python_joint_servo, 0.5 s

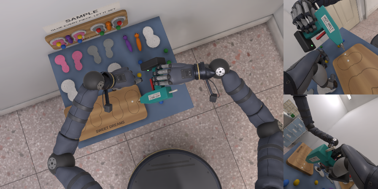R joints 47 23 -41 88 112 -57 -69, 536 47 926, 11 71 -70, -12 71 70, 22, tips 15 27 124, 20 64 125, 4 63 125, -13 62 121, -28 61 109. L joints 53 40 -47 88 88 -78 -46, 553 170 822, 0 0 -100, -18 98 0, 31, tips 16 -16 107, 16 -80 108, 6 -43 74, -10 -40 66, -22 -39 60. Torso joints 598. Base. Camera 318 136 2164, 14 -2 -99, -13 -99 0
right.servo_j([0.815, 0.398, -0.721, 1.535, 1.948, -0.990, -1.198])
right.gripper.move(0.022)
right.move_thumb(0.015, 0.027, 0.124)
right.move_index(0.020, 0.064, 0.125)
right.move_middle(0.004, 0.063, 0.125)
right.move_ring(-0.013, 0.062, 0.121)
right.move_little(-0.028, 0.061, 0.109)
left.servo_j([0.919, 0.705, -0.817, 1.536, 1.527, -1.355, -0.796])
left.gripper.move(0.031)
left.move_thumb(0.016, -0.016, 0.107)
left.move_index(0.016, -0.080, 0.108)
left.move_middle(0.006, -0.043, 0.074)
left.move_ring(-0.010, -0.040, 0.066)
left.move_little(-0.022, -0.039, 0.060)
torso.move(0.598)
base.move(0.000, 0.000, 0.000)

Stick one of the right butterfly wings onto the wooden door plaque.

right.servo_j([0.714, 0.567, -0.716, 1.888, 1.906, -0.882, -1.020])
right.gripper.move(0.007)
right.move_thumb(0.014, 0.061, 0.111)
right.move_index(0.020, 0.047, 0.119)
right.move_middle(0.004, 0.055, 0.121)
right.move_ring(-0.012, 0.059, 0.120)
right.move_little(-0.028, 0.060, 0.109)
left.servo_j([1.050, 0.568, -0.844, 1.051, 1.608, -1.533, -1.318])
left.gripper.move(0.030)
left.move_thumb(0.016, -0.015, 0.107)
left.move_index(0.016, -0.078, 0.108)
left.move_ring(-0.010, -0.040, 0.067)
left.move_little(-0.021, -0.040, 0.060)
torso.move(0.599)
